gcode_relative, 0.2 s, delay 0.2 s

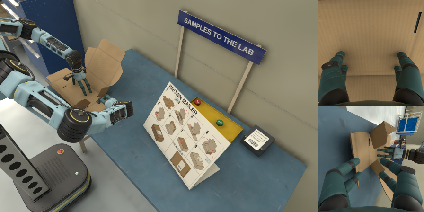R 392 -242 97, -4 84 -53, -2 53 84, 42, tips 19 -31 130, 19 27 130, -19 27 130, -19 -29 130. L 412 50 15, 0 0 -100, -1 100 0, 112, tips 19 66 131, 19 -66 131, -19 -66 131, -19 66 131. Base. Camera 18 -972 956, 51 45 -73, 71 -70 6

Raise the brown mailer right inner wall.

T1 G91 G1 X-3.7 Y-20.1 Z-17.2 A1.1 B0.1 C0.1 S59.5
T1 M100 (thumb) 0.0 -2.4 0.6
T1 M100 (index) 0.0 3.7 0.4
T1 M100 (middle) 0.0 3.7 0.4
T1 M100 (ring) 0.0 -3.6 -0.1
T2 G91 G1 X-0.2 Y-0.3 Z0.1 A0.0 B0.0 C0.0 S100.8
